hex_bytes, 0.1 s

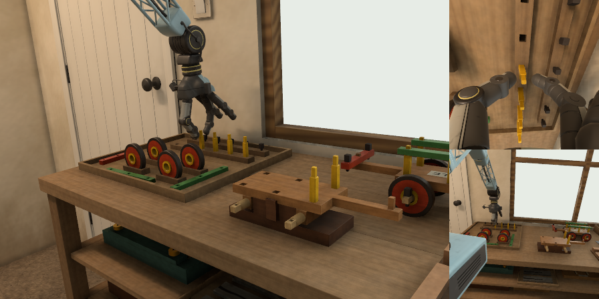R -93 276 1283, 6 100 7, 66 -9 74, 24, tips 0 -25 176, 30 124 157, 0 23 178, -30 125 157. Camera 1181, -2 26 97, 100 6 0

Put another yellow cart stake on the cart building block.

8037F1868800800800D63800800800800800800800800800800800800
